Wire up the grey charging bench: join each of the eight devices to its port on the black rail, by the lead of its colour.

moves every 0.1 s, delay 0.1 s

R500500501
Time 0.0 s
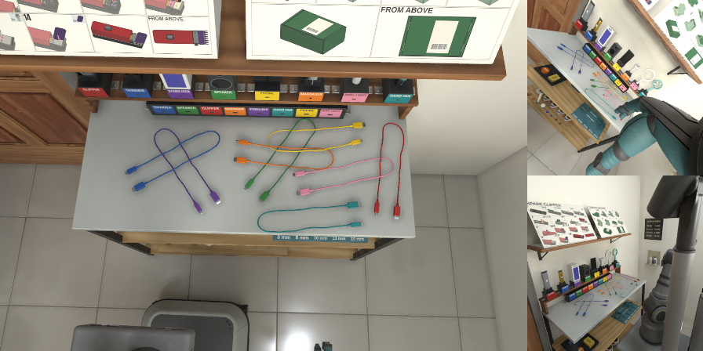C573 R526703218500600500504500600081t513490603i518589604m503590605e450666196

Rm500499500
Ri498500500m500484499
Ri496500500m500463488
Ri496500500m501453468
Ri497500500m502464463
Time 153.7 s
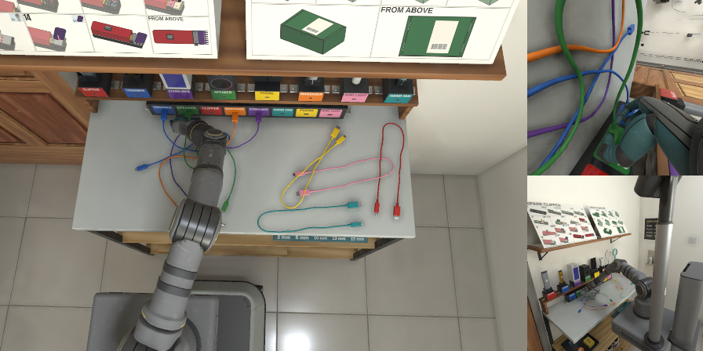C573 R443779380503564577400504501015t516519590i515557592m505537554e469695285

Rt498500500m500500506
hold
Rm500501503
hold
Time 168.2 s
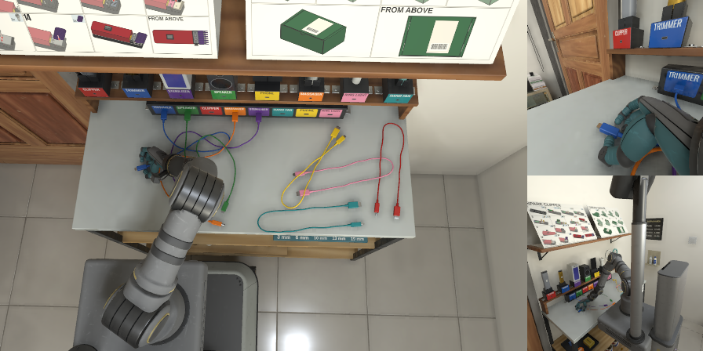C573 R411786344432569475465500594013t515521590i514558591m505536562e469687299

Rt499499501
R500502499500500497500t500505501i500496501
R500501500502500491500
R499500501503500490500i500496501
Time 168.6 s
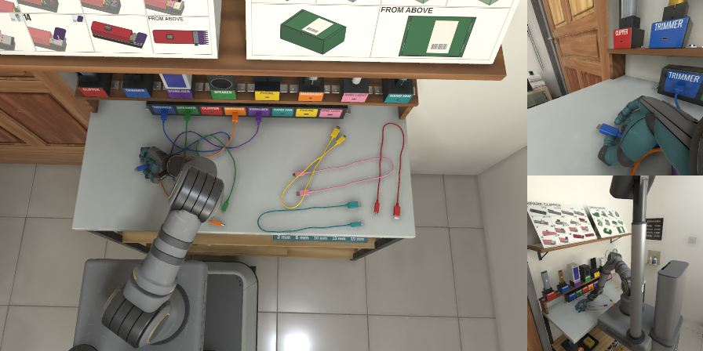C573 R411786344435572476465500594010t515524591i515555591m505536562e468685298

Ri500495500
R500501500t499502499i500495500
R501501500500500499500i500495500
Rt499502499i500495500
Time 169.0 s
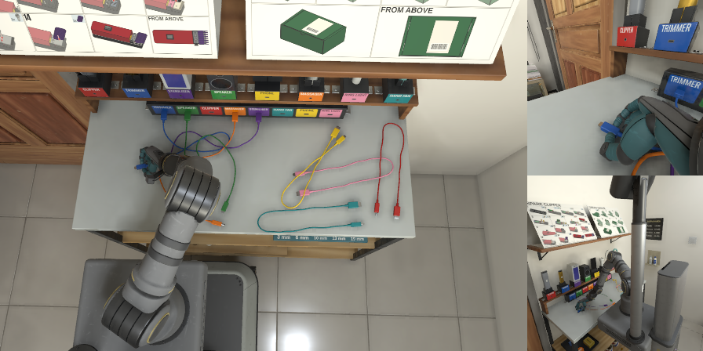C573 R411786345439576477465500594005t515526591i515550591m505536562e468683298

Rt499498500i500499500
Rt500504498i501496498m500500499
Rt501510495i502491494m500500497
R501493499499500503500t502515493i503488492
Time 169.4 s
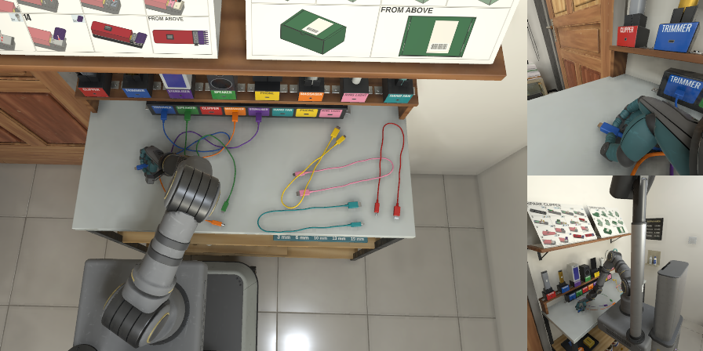C573 R411786345440576477465500594003t515527590i516548591m505536561e468683298

R501479499497501508500t501512495i502490494m500500497
R501470500496506509500t501508496i502492496m500500497e504484488
R501469503497514504500t500506497i501494497
R501473504498520499500m500500497
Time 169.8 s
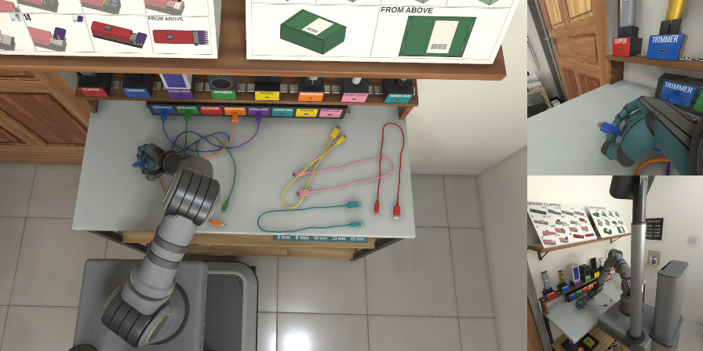C573 R411777345432570480473501596003t515527590i516549591m505536557e469678294

R501477505498523497500
R501480505498524497500t501506498m500500497
R500481506497524497500
R500482506497524497500
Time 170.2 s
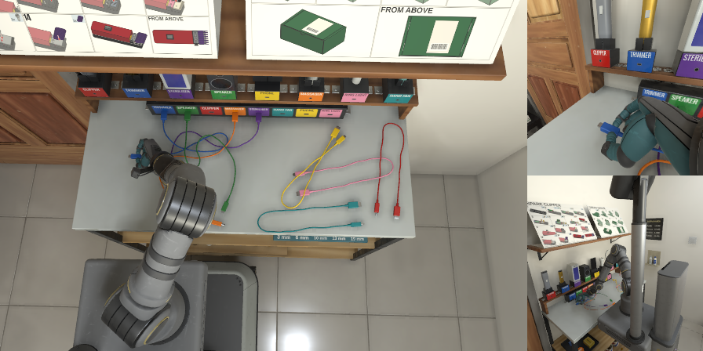C573 R412769348432573499503505600003t515527590i515549591m506536554e465668288

R501483507497524497500m500501499
R501483507498525497500
R501483507498525498500t501508497i502492496m500501499
R501483507498525498500t501509496i502491495
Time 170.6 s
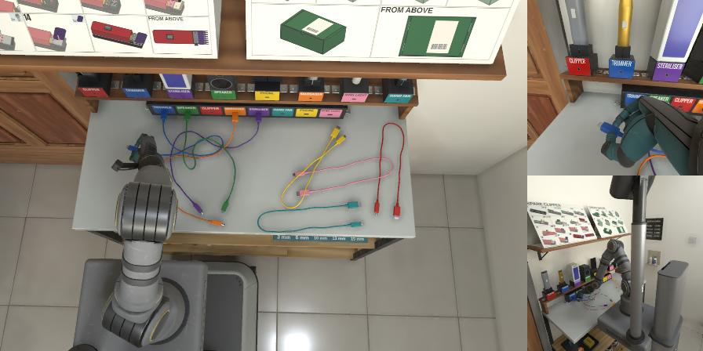C573 R412762351437576517534507594003t515527590i515549591m506537553e450658283

R501484508498525498500t501511495i502489494
R501484509499525498500t502512494i502488493
R501484509500525499500t502514494i502487492
R501484509500525499500t502514493i503486491
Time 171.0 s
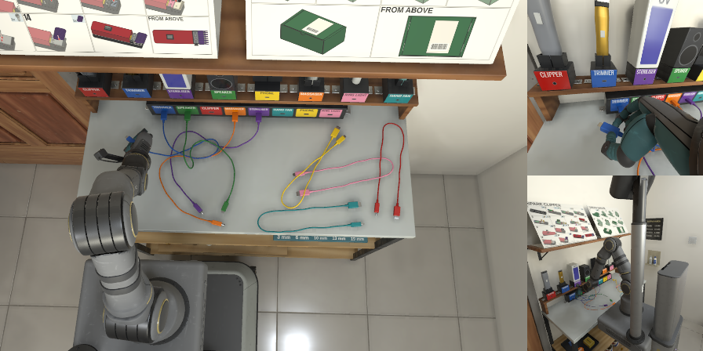C573 R412756354447577535562507578003t515527590i515549592m506538553e437653278

R500485509500525499500
R500485510500525499500
R501486512501526499500
R501488514501526499500t502513493i503488492
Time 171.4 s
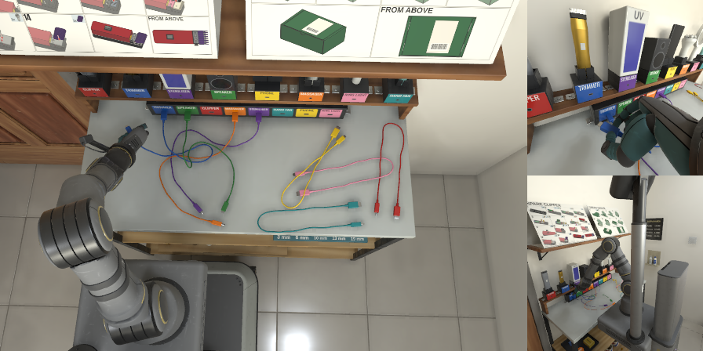C573 R413750359462577551584506554003t515527590i515549592m506538553e430653275

R501492515501525499500t501511494i502489493
R500496516501525498500t500506497i501493496
R501501518502525498500
R500506518502524498500t501505498
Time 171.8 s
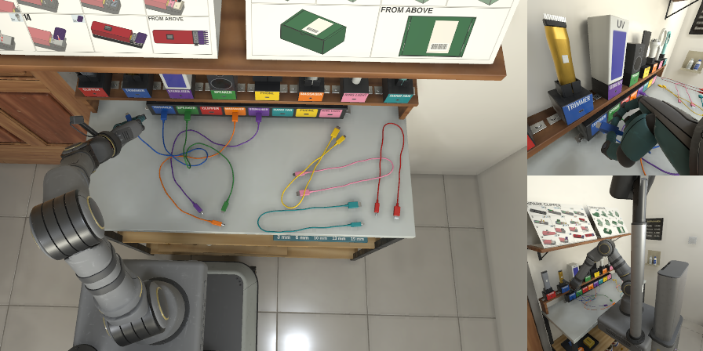C573 R413748365482577561597503524003t515527590i516548591m506538553e425657281

R501510518501522498500t502506498
R501512516501518498500
R501512516501512499500t501508497
R501509512501507499500t500507498i501494497
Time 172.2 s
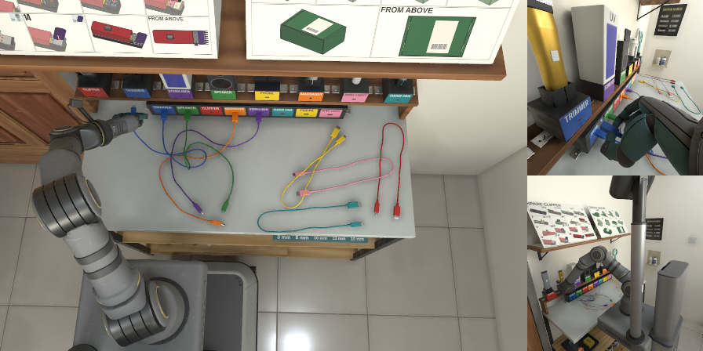C573 R413753372499576565600501500004t516527590i515548591m506538553e419666290

R501504507
R501501502
Rt501506497
hold
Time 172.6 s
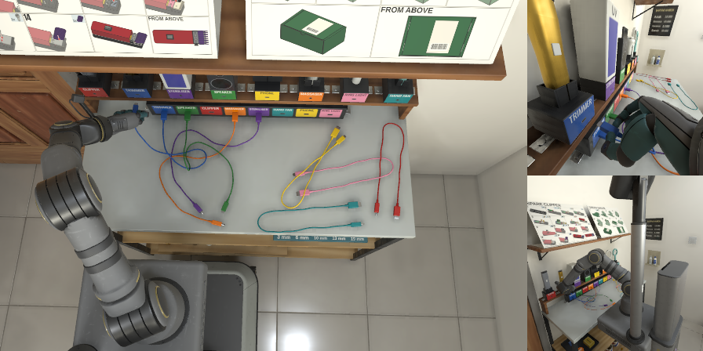C573 R414754373502576565600500497003t515527591i515548592m506538553e419669292

hold
hold
R501499504496499499500
R501499507493498498500
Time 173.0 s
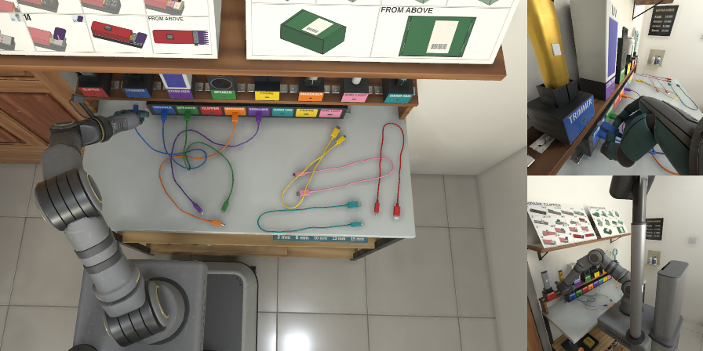C573 R414754374502577564600500498003t516527590i515548592m506538553e419669292

R502499509491497498500
R502499508491497498500
R501499508491497498500
R501499507493498498500
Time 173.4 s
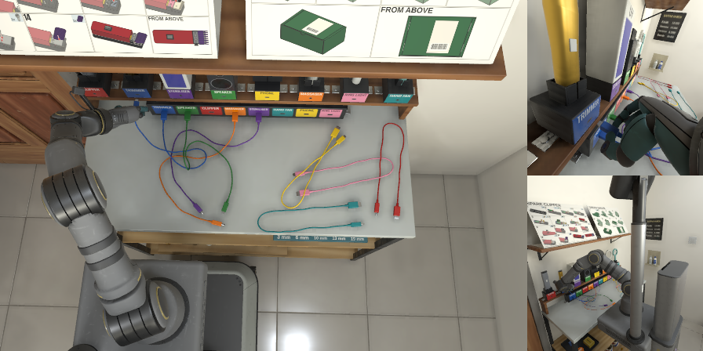C573 R414754376502584554600497502003t516527590i515548592m506538553e420671294

R501499507496499499500
R501500506
hold
R501499502
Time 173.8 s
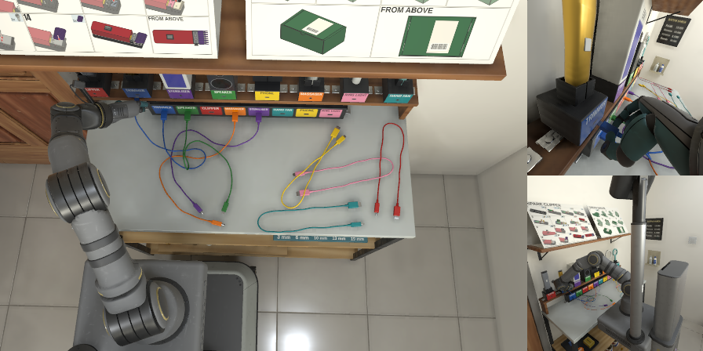C573 R414754379502586551600496503003t516527590i515548592m506538553e420673296

hold
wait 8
R501500500499499500500
R501500500498499500500
hold
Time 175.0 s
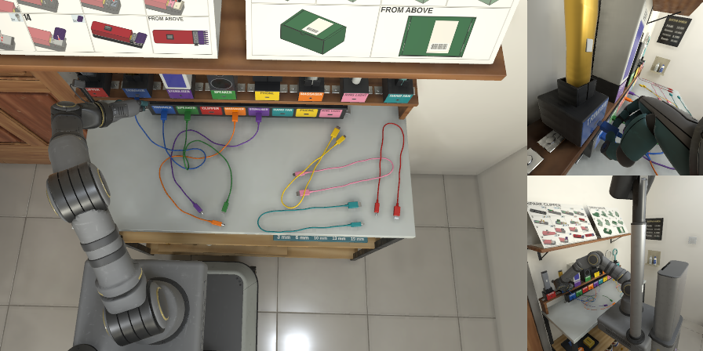C573 R414754379502586550600496503003t516527590i515548592m506538553e421673296

hold
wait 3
R500500500500500499500
hold
R501500501
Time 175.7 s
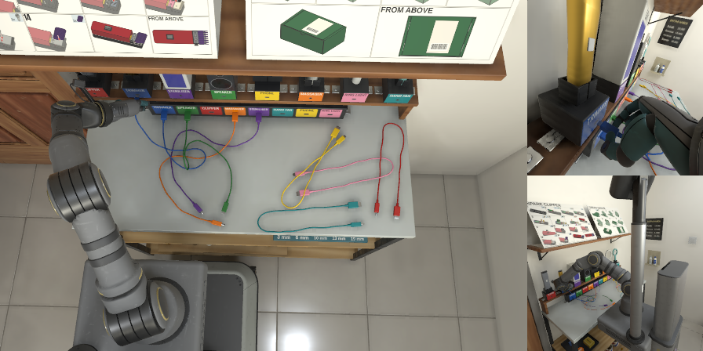C573 R414754379503587550600495504003t516527590i515548592m506538553e420673296

R501499502
R501499503
R501499503
R501500503
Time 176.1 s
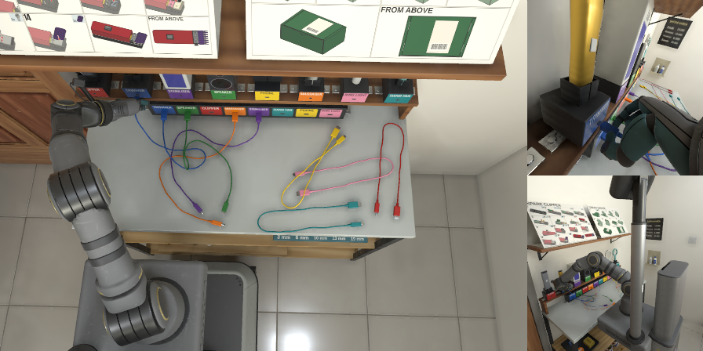C573 R414754380503587550600495504003t516527590i515548592m506538553e420674297

R501500504
Rt501507497i502493495
Rt501508497i502491495
Rt501510496i502490494
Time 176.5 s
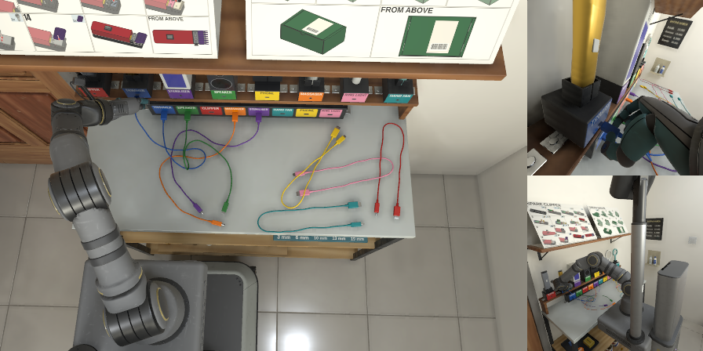C573 R414754380503587550600495503003t515527590i516548591m506538553e420674297

R501499502499499500500t502512495i502489493
Rt502513494i502487492
R501500501500500500500t502515493i503486491
hold
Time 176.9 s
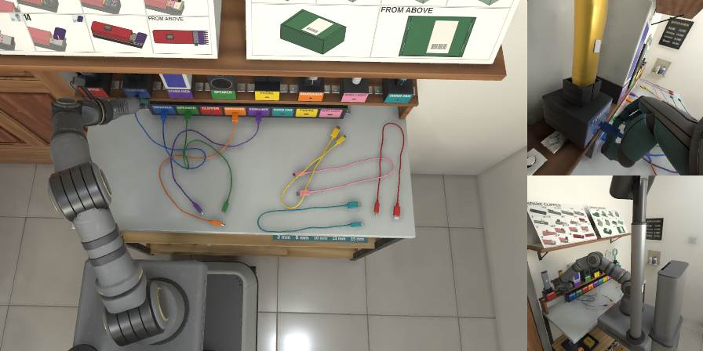C573 R414754380503587550600495504003t515527590i516548591m506538553e420674297

hold
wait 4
R501499502t503521487i504481486
Rt504523485i505480484
R501500502500499500500t504524484i505479483
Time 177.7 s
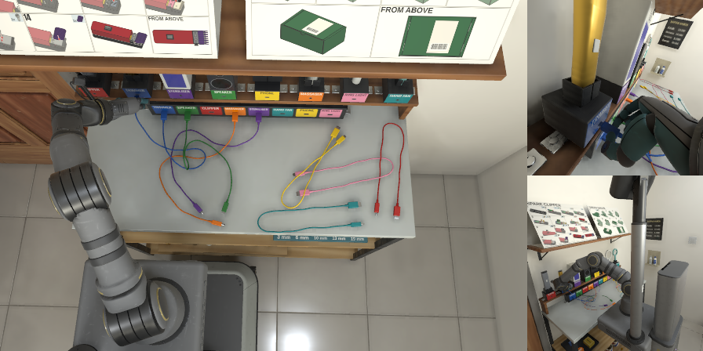C573 R414754380503587550600495504003t515527591i516548591m506538553e420674297

R502500502500495501500
R503500503500492502500
R503500504500493502500
R501500504500498501500
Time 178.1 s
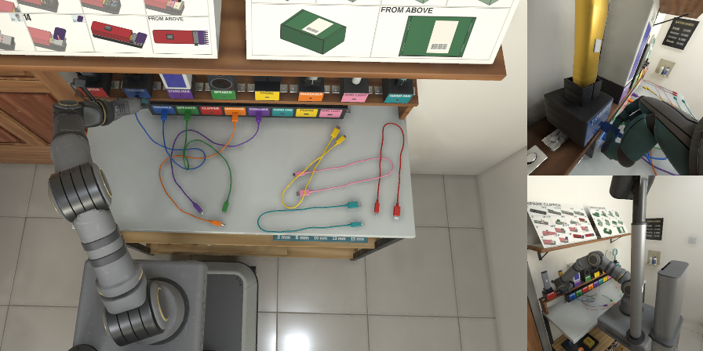C573 R414754380498587550599496511003t515527591i515548591m506538553e422672296

R499499504500508498500
R497499503500516497500
R497500503500514497500
R499501503500506499500
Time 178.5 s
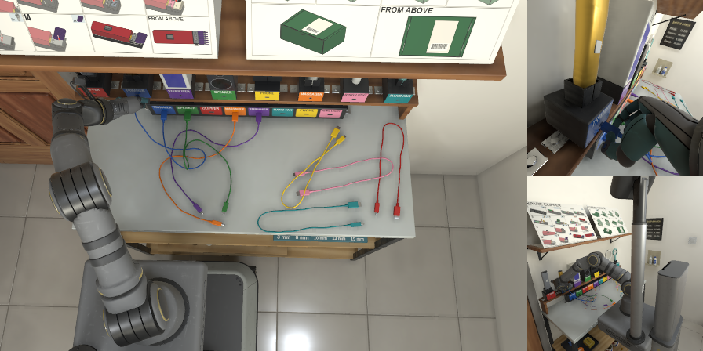C573 R414754381506587549600494500003t515527591i515548591m506538553e419677298

R503500504500493502500
R505500504500484504500
R504499504500486503500
R502500504500494501500
